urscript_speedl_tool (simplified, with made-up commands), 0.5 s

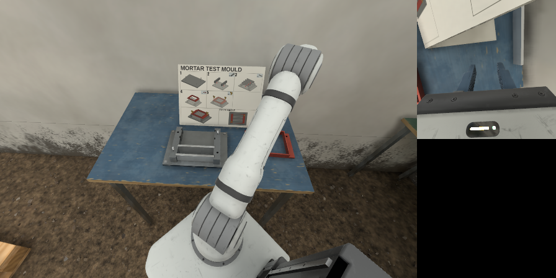R 330 558 749, -25 89 37, 12 -35 93, 40. Base. Head -40 50. Camera 670, 0 76 65, 100 0 0

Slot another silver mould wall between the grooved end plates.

speedl(in_tool([0.059, 0.196, 0.123, -0.10, 0.07, 0.00]), a=5)
rq_move(163)
set_base([0.000, 0.000, 0.000])
set_head([0.00, 0.00])
